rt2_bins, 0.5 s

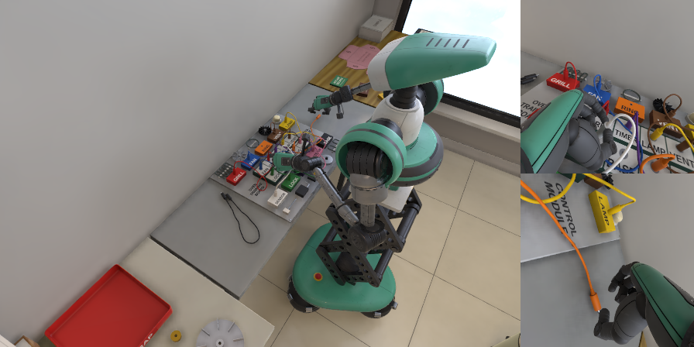R 434 -375 848, 20 -40 -90, 90 44 0, 17, tips 17 24 106, 17 69 108, 6 43 74, -10 41 66, -21 39 60. L 410 43 897, 43 -63 -65, -82 -57 0, 2, tips 17 -34 106, 18 -58 109, 7 -45 62, -10 -43 56, -22 -42 50. Base. Camera -98 951 1942, 37 -55 -75, -83 -56 0

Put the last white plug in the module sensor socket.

0 129 130 118 128 128 133 209 128 128 128 128 128 128 128 128 128 128 128 128 128 128 128 126 130 118 128 128 128 254 128 128 128 128 128 128 128 128 128 128 128 128 128 128 128 128 128 128
